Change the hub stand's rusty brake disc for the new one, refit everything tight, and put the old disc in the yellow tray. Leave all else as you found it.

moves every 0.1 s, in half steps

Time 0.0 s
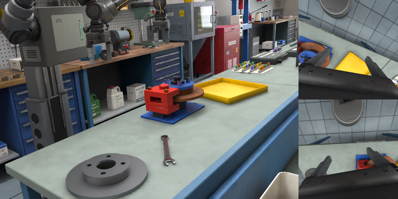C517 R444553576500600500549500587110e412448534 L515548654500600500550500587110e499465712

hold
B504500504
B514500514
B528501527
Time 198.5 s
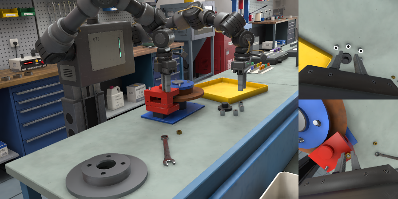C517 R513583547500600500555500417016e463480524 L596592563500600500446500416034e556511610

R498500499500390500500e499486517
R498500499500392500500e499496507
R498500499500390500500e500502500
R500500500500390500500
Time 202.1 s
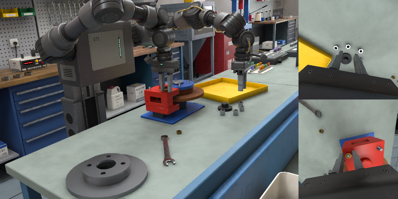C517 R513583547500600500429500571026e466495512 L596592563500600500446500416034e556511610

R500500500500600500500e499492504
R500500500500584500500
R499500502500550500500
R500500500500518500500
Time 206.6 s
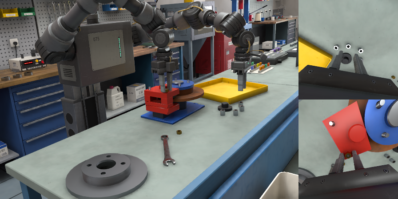C517 R513583547500600500578500562026e463477527 L596592563500600500446500416034e556511610

R500500500500506500500
R500500500500536500500
R500500500500570500500
R498500499500594500500
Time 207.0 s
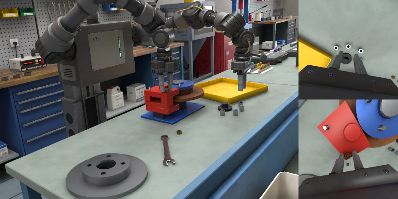C517 R513583547500600500592500539026e463479526 L596592563500600500446500416034e556511610

R498498499500606500500
R500500500500612500500
R500500500500610500500
R499500502500612500500
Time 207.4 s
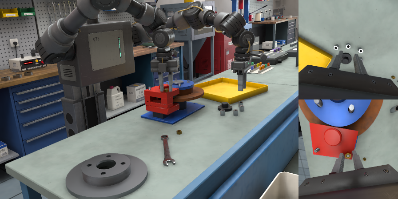C517 R513583547500600500592500460026e463483520 L596592563500600500446500416034e556511610

R500500500499610502500
R500500500499610502500
R500500500498612499500e503518487
R500500500498610499500
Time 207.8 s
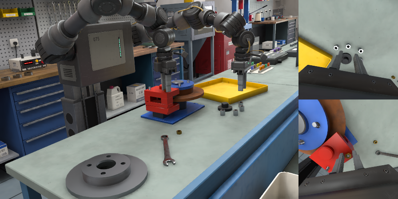C517 R513583547500600500533500405026e464488517 L597592563500600500446500416034e556511610

R499500502500612500500
R498500499500612500500
R498500499500610500500e503518490
R500500500500610500500
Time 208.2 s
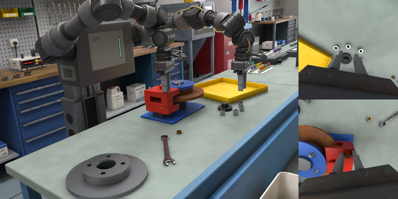C517 R513583547500600500452500413026e465493514 L596592563500600500446500416034e556511610

R500500503500610500500
R500500500500610500500e503502500
R498500499499612502500
R499500502499612502500e500496503
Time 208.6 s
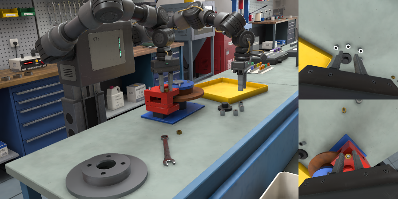C517 R513583547500600500403500477026e466495512 L596592563500600500446500416034e556511610

R499500502500612500500e499496504
R500498500498612499500e499498502
R500500500500612500500e499496502
R498500499500610500500
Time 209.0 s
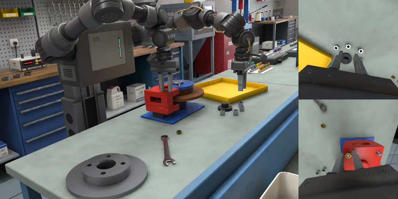C517 R513583547500600500418500557026e465494513 L596592563500600500446500416034e556511610

R500500500500608500500e501502498
R500500500500600500500e499496502
R500500500500586500500
R499498502500550500500
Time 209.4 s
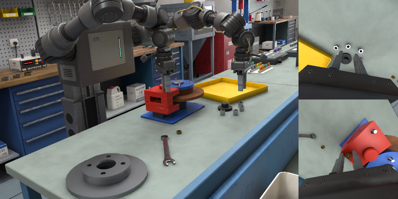C517 R513583547500600500477500597026e465495513 L596592563500600500446500416034e556511610

R500498500500518500500
R500500500
R500500500500500500483
hold
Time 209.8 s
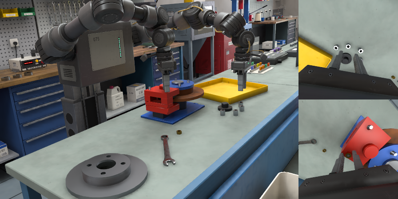C517 R513583547500600500486500599024e466495512 L596592563500600500446500416034e556511610

hold
hold
hold
R498500499500500500493
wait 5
R500500500500464500500
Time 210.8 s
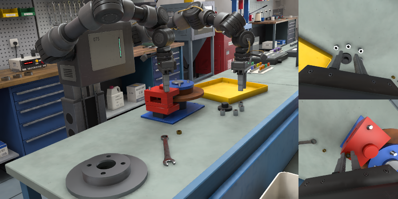C517 R513583547500600500486500599016e465495512 L597592563500600500446500416034e556511610

R500500500500426500500
R500500500500404500500e497478513
R498500499500394500500
R498500499500388500500
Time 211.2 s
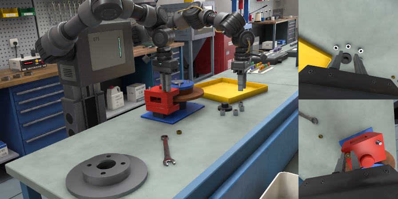C517 R513583547500600500428500569016e465491514 L596592563500600500446500416034e556511610

R498500499500388500500e496476518
R500500500500390500500
R500500500500388500500
R500500500500388500500
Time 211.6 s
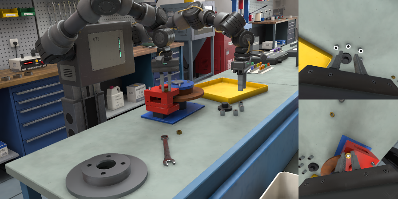C517 R513583547500600500400500493016e464487517 L596592563500600500446500416034e556511610

R500500500500388500500e495476519
R500500500500390500500
R500500500500388500500
R500500500500388500500e497478520
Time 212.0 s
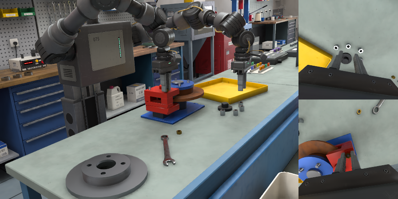C517 R513583547500600500438500422016e463482521 L596592563500600500446500416034e556511610

R500500500500388500500
R500500500500388500500
R500500500500390500500
R500500500502388501500e498492509
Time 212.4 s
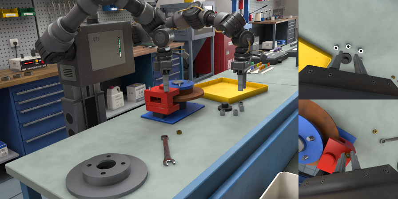C517 R513583547500600499516499401016e463478526 L596592563500600500446500416034e556511610

R500500500502388501500e498500499
R500500500500388500500e500500497
R500500500500390500500e500502497
R500500500502388501500
